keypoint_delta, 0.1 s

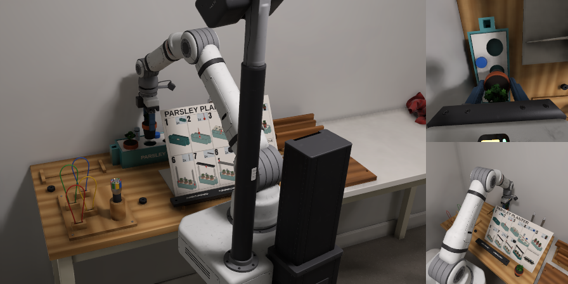R -217 835 1734, 0 100 0, 39 0 -92, 55. Base. Camera 984, 1 46 89, 100 -3 0

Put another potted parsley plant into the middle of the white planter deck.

R500506500504500491496500509 B500500500
